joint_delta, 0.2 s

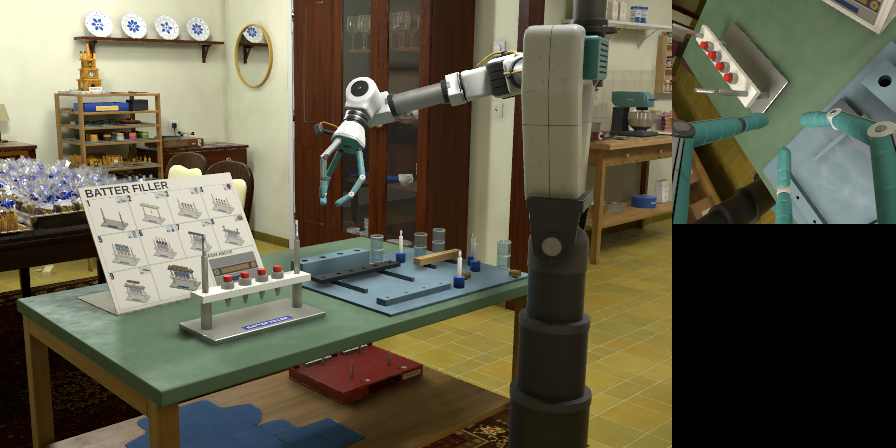R joints 88 64 -103 76 -51 67 -77, 581 -279 225, 6 57 -82, -20 -80 -57, 37, tips 0 -25 200, 22 13 200, -21 13 200. Torso joints 464. Base. Camera -200 1322 507, 42 -89 -19, -90 -43 0

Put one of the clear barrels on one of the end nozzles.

R522509480452422542501502t500499500i500500500m498501500 B500500500
